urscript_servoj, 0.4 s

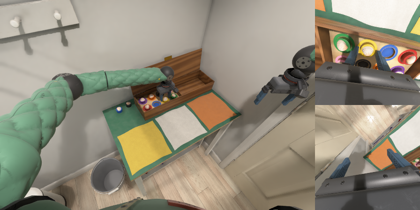R joints -26 142 -10 126 118 -32 28, 563 -480 343, 0 0 -100, 0 100 0, 110. L joints 67 20 -91 81 -111 78 -85, 810 -29 82, 0 0 -100, -53 85 0, 51. Torso joints 839. Base. Head 2 50. Camera 142 -2 813, 64 2 -77, 3 -100 0
servoj([-0.4567, 2.4782, -0.1794, 2.2032, 2.0682, -0.5527, 0.4968]) # right
rq_move(0) # right
servoj([1.1759, 0.3509, -1.5832, 1.4208, -1.9300, 1.3673, -1.4772]) # left
rq_move(138) # left
set_torso([0.839])
set_base([0.000, 0.000, 0.0000])
set_head([0.0350, 0.8723])

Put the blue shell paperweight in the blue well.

servoj([-0.4562, 2.4797, -0.1790, 2.2044, 2.0681, -0.5524, 0.4984]) # right
servoj([1.2064, 0.4513, -1.5688, 1.5333, -1.9049, 1.3979, -1.4764]) # left
set_base([0.000, 0.000, -0.0002])
